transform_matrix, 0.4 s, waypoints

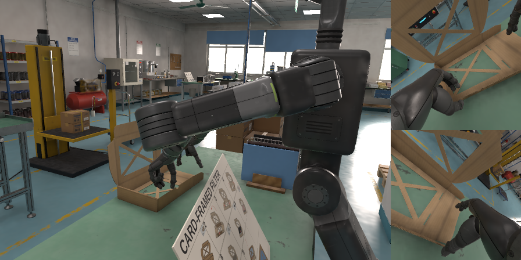R 478 -184 73, -16 -9 -98, 98 -17 -14, 96, tips 15 -12 123, 24 106 124, 6 106 126, -10 40 66, -22 40 59. L 456 53 75, -18 -10 -98, -98 3 17, 30, tips 15 -24 124, 23 -69 125, 6 -69 125, -10 -40 66, -21 -39 60. Base. Camera -7 856 502, 40 -89 -23, -91 -41 4
right matrix: 0.158 0.975 -0.156 0.478 0.981 -0.173 -0.092 -0.184 -0.116 -0.138 -0.984 0.073; gripper: 0.096; thumb: 0.015 -0.012 0.123; index: 0.024 0.106 0.124; middle: 0.006 0.106 0.126; ring: -0.010 0.040 0.066; little: -0.022 0.040 0.059
left matrix: -0.016 -0.984 -0.176 0.456 -0.995 0.034 -0.098 0.053 0.103 0.173 -0.980 0.075; gripper: 0.030; thumb: 0.015 -0.024 0.124; index: 0.023 -0.069 0.125; middle: 0.006 -0.069 0.125; ring: -0.010 -0.040 0.066; little: -0.021 -0.039 0.060
base: 0.000 0.000 0.000

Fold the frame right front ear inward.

right matrix: 0.158 0.975 -0.156 0.478 0.981 -0.173 -0.091 -0.183 -0.116 -0.138 -0.984 0.073; thumb: 0.015 -0.013 0.124; ring: -0.010 0.040 0.065; little: -0.021 0.040 0.059
left matrix: -0.018 -0.984 -0.177 0.455 -0.995 0.036 -0.098 0.053 0.103 0.175 -0.979 0.066; index: 0.024 -0.069 0.125; little: -0.021 -0.039 0.059
